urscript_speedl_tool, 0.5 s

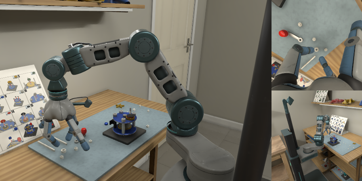R -250 446 745, 1 100 0, -60 0 -80, 28, tips 0 -24 157, 124 0 138, 0 24 157, -124 0 138. Base. Camera 507, 1 32 95, 100 -2 0

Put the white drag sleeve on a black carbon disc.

speedl(in_tool([-0.003, 0.000, 0.020, 0.00, 0.00, 0.00]), a=5)
rq_move(210)
set_thumb([0.000, 0.000, 0.000])
set_index([0.000, 0.000, 0.000])
set_middle([0.000, 0.000, 0.000])
set_ring([0.000, 0.000, 0.000])
set_base([0.000, 0.000, 0.000])
